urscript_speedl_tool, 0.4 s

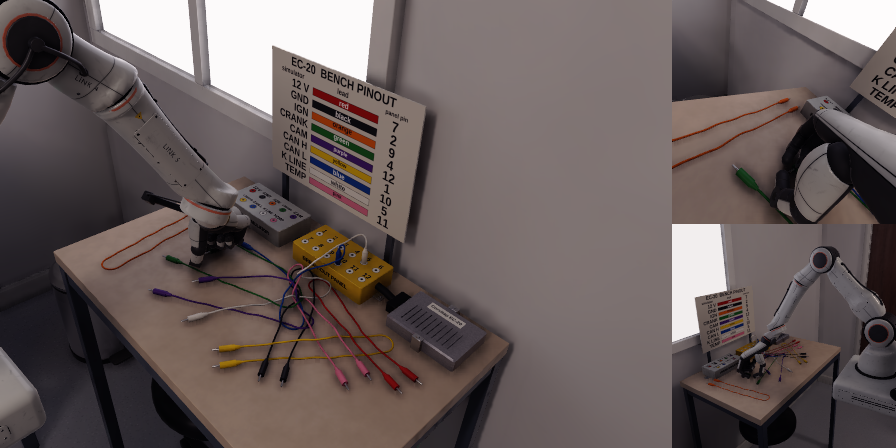R -251 781 980, -24 97 4, 17 0 99, 3, tips 25 50 154, 25 85 156, 9 63 104, -14 57 93, -30 56 84. Base. Camera 778, 4 57 82, 100 -6 0

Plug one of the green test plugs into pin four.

speedl(in_tool([0.005, 0.000, -0.065, 0.00, 0.00, 0.00]), a=5)
rq_move(246)
set_thumb([0.001, -0.002, 0.002])
set_index([0.000, 0.000, 0.000])
set_middle([0.000, 0.000, 0.000])
set_ring([0.000, 0.000, 0.000])
set_little([0.000, 0.000, 0.000])
set_base([0.000, 0.000, 0.000])
